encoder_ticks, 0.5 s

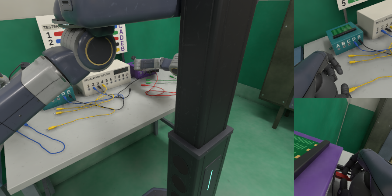R joints 25 46 -55 41 -30 -76 124, 635 -439 36, 38 -40 -83, -6 -91 41, 0, tips 15 36 105, 18 57 108, 6 44 64, -10 41 57, -21 40 52. L joints 94 67 -91 98 91 -55 0, 444 339 154, -3 -41 -91, -100 9 0, 12, tips 17 -28 106, 17 -66 108, 6 -43 74, -10 -40 66, -21 -39 60. Torso joints 663. Base. Camera -343 361 532, 69 -52 -50, -61 -79 -3
2334,2571,1418,2515,1712,1181,3460,0,15,36,105,18,57,108,6,44,64,-10,41,57,-21,40,52,3114,2809,1015,3161,3085,1417,2047,12,17,-28,106,17,-66,108,6,-43,74,-10,-40,66,-21,-39,60,663,0,0,2048

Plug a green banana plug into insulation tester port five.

2311,2592,1425,2477,1720,1199,3464,0,20,57,93,23,35,93,6,45,63,-11,43,56,-21,41,51,3110,2809,1015,3158,3085,1417,2048,11,17,-27,106,17,-66,108,6,-43,74,-10,-40,66,-21,-39,60,663,0,0,2048
